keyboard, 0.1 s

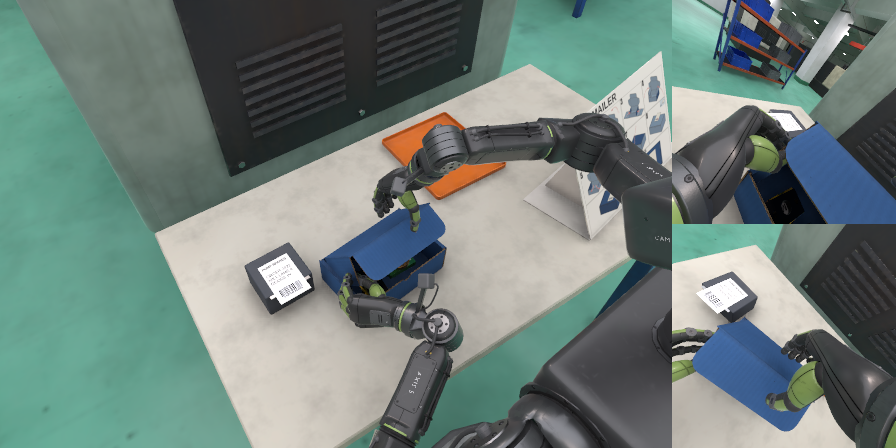R 80 774 647, 8 98 -18, -71 18 69, 68, tips 15 5 124, 21 88 126, 4 88 125, -12 89 122, -28 91 109. L -18 860 557, -32 34 88, 95 7 31, 0, tips 16 -38 124, 22 -53 124, 5 -51 126, -12 -55 121, -27 -49 110. Base. Camera 989, -5 77 63, 100 6 0

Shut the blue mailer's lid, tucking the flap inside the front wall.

R> a1 f11 s3 x1
